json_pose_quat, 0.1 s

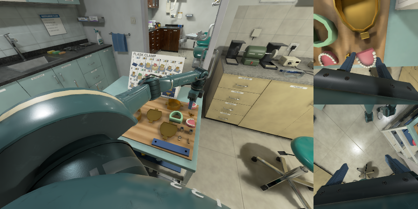R 384 -244 325, 0 0 -100, 0 100 0, 110. L 606 337 52, 0 -1 -100, 97 25 0, 58. Base. Head 50 40. Camera 84 65 515, 48 59 -65, 77 -64 0
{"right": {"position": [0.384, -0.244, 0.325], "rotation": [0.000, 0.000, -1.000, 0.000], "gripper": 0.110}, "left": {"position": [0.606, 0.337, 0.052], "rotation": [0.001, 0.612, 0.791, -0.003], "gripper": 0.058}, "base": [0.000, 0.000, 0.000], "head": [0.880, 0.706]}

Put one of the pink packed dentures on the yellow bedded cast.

{"right": {"position": [0.384, -0.244, 0.326]}, "left": {"position": [0.581, 0.360, 0.086], "rotation": [0.001, 0.659, 0.752, -0.003], "gripper": 0.053}}
